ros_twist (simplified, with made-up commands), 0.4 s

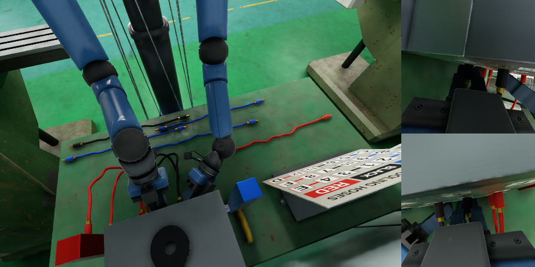R 623 -99 124, 50 1 -86, 1 -100 0, 15. L 623 -35 59, 51 -74 -44, 0 -50 86, 15. Base. Camera 726 11 667, -49 11 -87, 28 96 -4

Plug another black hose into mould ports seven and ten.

right_twist: {linear: {x: 0.000, y: 0.000, z: 0.000}, angular: {x: 0.00, y: 0.00, z: 0.00}}
right_gripper: {position: 0.029}
left_twist: {linear: {x: 0.000, y: 0.000, z: 0.000}, angular: {x: 0.00, y: 0.00, z: 0.00}}
left_gripper: {position: 0.026}
cmd_vel: {linear: {x: -0.002, y: 0.000}, angular: {z: 0.000}}
